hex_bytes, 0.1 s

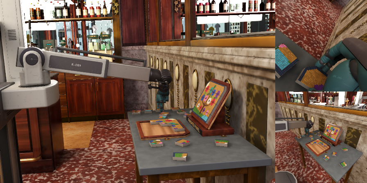R 119 388 1710, 0 100 0, -8 0 100, 38, tips 15 17 122, 24 70 123, 6 70 123, -8 30 72, -17 31 63. Base. Camera 410, -1 16 99, 100 4 0

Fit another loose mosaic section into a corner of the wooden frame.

7FC79C7977ED7FC8ABBDF80180C806800800800800800800800800800800800800800800800
